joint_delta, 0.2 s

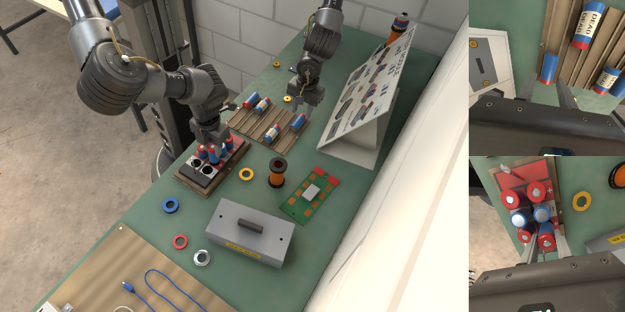R joints 75 23 -122 104 -55 -22 67, 402 -185 904, 0 0 -100, 98 18 0, 31. L joints 70 15 -115 78 -57 -13 74, 484 146 874, 0 0 -100, -99 -16 0, 41. Torso joints 944. Base. Camera 894 -529 1708, -43 38 -82, 70 71 -4

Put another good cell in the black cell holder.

R494498499493504498495469 L491499497490508498492500 B500500500
